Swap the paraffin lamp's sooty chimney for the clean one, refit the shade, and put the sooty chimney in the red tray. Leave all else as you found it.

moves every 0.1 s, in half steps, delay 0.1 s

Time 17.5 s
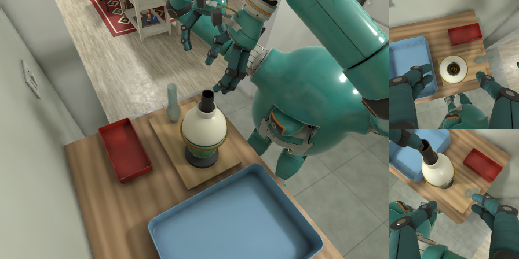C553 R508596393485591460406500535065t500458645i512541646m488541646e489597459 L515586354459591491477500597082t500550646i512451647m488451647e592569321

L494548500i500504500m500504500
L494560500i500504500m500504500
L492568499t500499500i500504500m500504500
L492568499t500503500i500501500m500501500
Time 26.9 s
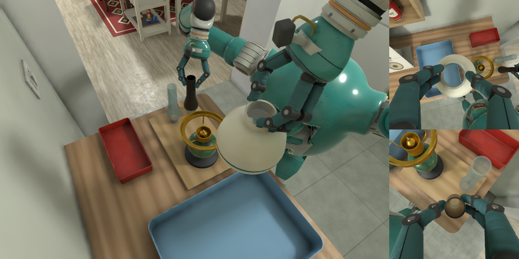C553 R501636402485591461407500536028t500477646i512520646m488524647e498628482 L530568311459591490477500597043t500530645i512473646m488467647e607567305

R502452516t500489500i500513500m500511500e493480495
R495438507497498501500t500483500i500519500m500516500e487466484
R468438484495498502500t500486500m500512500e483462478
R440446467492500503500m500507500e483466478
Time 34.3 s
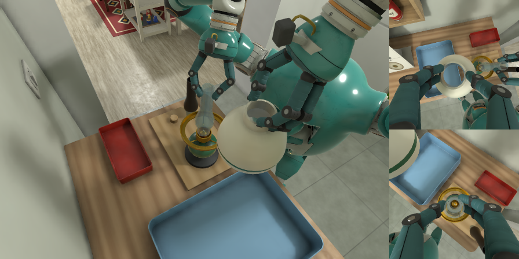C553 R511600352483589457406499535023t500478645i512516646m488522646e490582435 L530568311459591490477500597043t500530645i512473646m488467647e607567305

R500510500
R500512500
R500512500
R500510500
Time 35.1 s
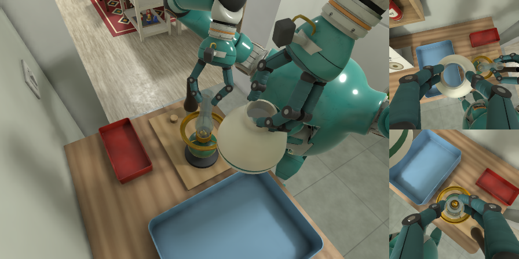C553 R511605352484589458406500535023t500478645i512515646m488522646e489584436 L530568311459591490477500597043t500530645i512473646m488467647e607567305

R499508502
R500498500
hold
hold
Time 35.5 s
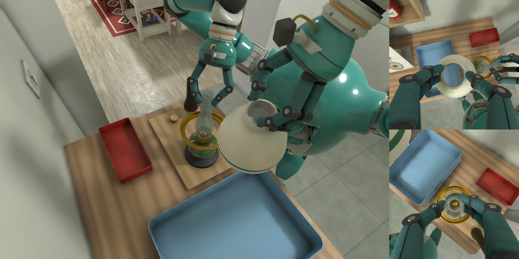C553 R511606352484589458406500535023t500478645i512515646m488522646e489584437 L530568311459591490477500597043t500530645i512473646m488467647e607567305

hold
hold
hold
hold
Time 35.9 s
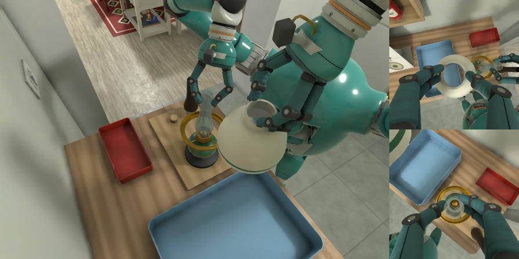C553 R511606352484589458406500535023t500478645i512515646m488522646e489584436 L530568311459591490477500597043t500530645i512473646m488467647e607567305

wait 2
Rt500508497i500494498m500493498
R500498500t500501500i500499500m500499500
R500496500t500499500i500501500m500501500
R502492501t500498500i500502500m500502500
R504484506t500497500i500504500m500503500
R504476512t500494500i500509500m500506500
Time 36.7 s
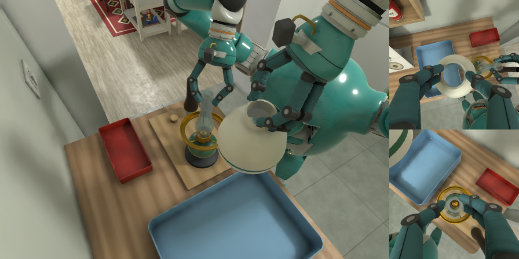C553 R511604352484589458406500535027t500475646i512517646m488524646e489584436 L530568311459591490477500597043t500530645i512473646m488467647e607567305

R504462528t500486500i500518500m500514500
R502458546502500501500t500485500i500520500m500516500 L498498504
R495486569504500500500m500511500 L492498520
R485522587506500496500i500509500 L480498542
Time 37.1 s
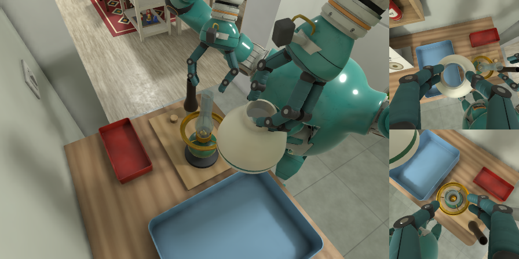C553 R512597360484590459406499535057t500462646i512535647m488538647e490583439 L530568312459591490477500597043t500530645i512473646m488467647e607567305

R479542597506500496500i500504500m500502500 L464498576
R477548601508500497500t500499500 L451498603
R478548599508500497500 L445498616
R479548597508500497500 L446502614
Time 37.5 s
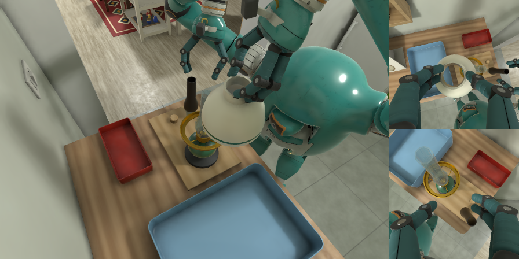C553 R507606381486592463406500535065t500458646i512541646m488540647e488595454 L521568330459591490477500597043t500530645i512473646m488467647e600565316

R481546594508500497500 L451522603
R482542586507500499500e516566561 L461544583
R485530561505500498500 L476550546
R491518537 L493544517
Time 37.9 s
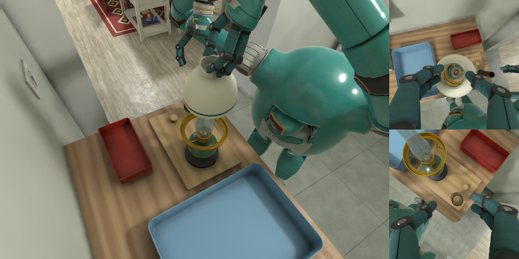C553 R503616402487593467406500535065t500458646i512541646m488541647e490611469 L511575351459591490477501597043t500530645i512473646m488467647e591565333

R498510516 L500526500
R500502504502500501500 L503508499
hold
hold
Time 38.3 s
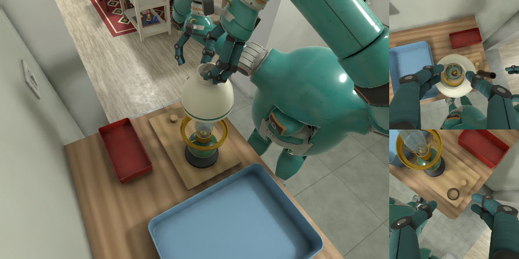C553 R502618405488594468406500535065t500458646i512541646m488541647e491616473 L511580352459591490477500597043t500530645i512473646m488467647e590568328

L501512503497500503500
L504530506493500506500
L504554510488500508500
L505574513485500509500
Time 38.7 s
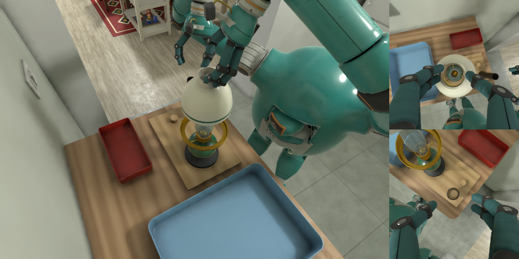C553 R502618405488594468406500535065t500458646i512541646m488541647e491616473 L511585353456589486477503597043t500530645i512473646m488467647e591569325

L505582509491500505500
L503578503
L502566501500500500500
L502554501
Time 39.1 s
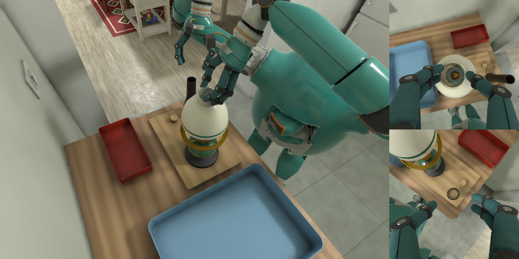C553 R502618405488594468406500535065t500458646i512541646m488541647e491616473 L512603354453586481476508597043t500530645i512473647m488467647e590574316

L502540501
L500528500
L500514500
L500504500
